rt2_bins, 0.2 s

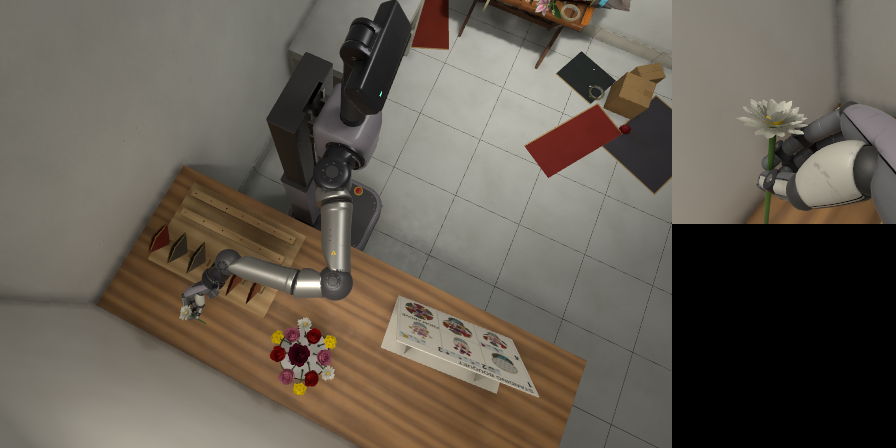R -120 -659 291, 31 -79 -52, -95 -29 -12, 0, tips 13 34 104, 18 47 105, 3 44 106, -11 40 102. Base. Camera 231 -488 1427, -9 21 -97, 90 44 1

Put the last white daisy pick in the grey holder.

0 144 118 129 127 124 156 255 128 128 128 128 128 128 128 128 128 128 128 128 128 128 128
